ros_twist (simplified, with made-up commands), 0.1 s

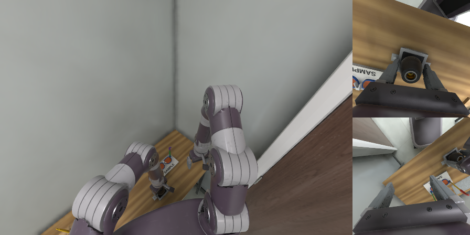R 322 -260 233, 0 0 -100, 0 100 0, 94. L 321 -26 42, 0 -1 -100, -53 85 -1, 64. Base. Camera 20 -29 948, 68 -23 -70, -33 -95 0

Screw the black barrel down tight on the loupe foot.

right_twist: {linear: {x: 0.000, y: 0.000, z: 0.000}, angular: {x: 0.00, y: 0.00, z: 0.00}}
right_gripper: {position: 0.094}
left_twist: {linear: {x: 0.007, y: 0.000, z: 0.000}, angular: {x: -0.03, y: -0.02, z: 1.86}}
left_gripper: {position: 0.064}
cmd_vel: {linear: {x: 0.000, y: 0.000}, angular: {z: 0.00}}
